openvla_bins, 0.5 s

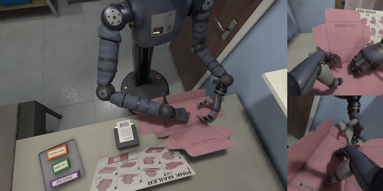R 205 125 937, -1 39 92, 98 -17 9, 93, tips 15 -7 124, 21 100 125, 4 101 125, -12 101 122, -28 100 105. L 352 97 906, -64 48 60, -23 -87 45, 60, tips 15 -9 124, 21 -84 126, 4 -84 125, -12 -85 122, -28 -87 109. Base. Camera 1739, 4 -39 -92

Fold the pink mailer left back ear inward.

128 128 128 128 128 128 206 127 127 128 128 128 128 129 127 128 128 128 128 128 128 128 145 121 128 138 126 129 159 128 128 128 128 128 128 128 128 128 128 128 128 128 128 128 128 128 128
